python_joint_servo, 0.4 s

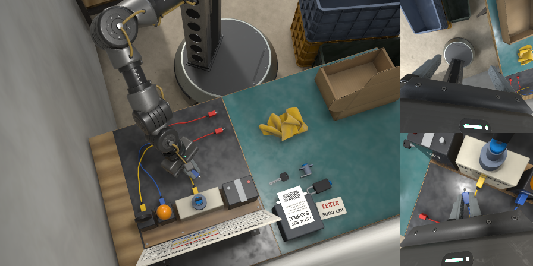R joints 68 125 -107 95 -25 14 -96, 142 -780 90, 45 -13 -88, -30 -95 -1, 14. L joints 151 -7 -118 104 -35 50 -149, 384 -45 372, 0 0 -100, 0 -100 0, 110. Torso joints 725. Base. Camera 309 -1034 1301, -15 30 -94, 94 34 -4
right.servo_j([1.185, 2.189, -1.872, 1.660, -0.444, 0.249, -1.673])
right.gripper.move(0.014)
left.servo_j([2.640, -0.123, -2.063, 1.816, -0.619, 0.874, -2.599])
left.gripper.move(0.110)
torso.move(0.725)
base.move(0.000, 0.000, 0.000)

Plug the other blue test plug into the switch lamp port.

right.servo_j([1.211, 2.216, -1.861, 1.686, -0.483, 0.087, -1.422])
right.gripper.move(0.000)
base.move(0.000, 0.000, 0.001)
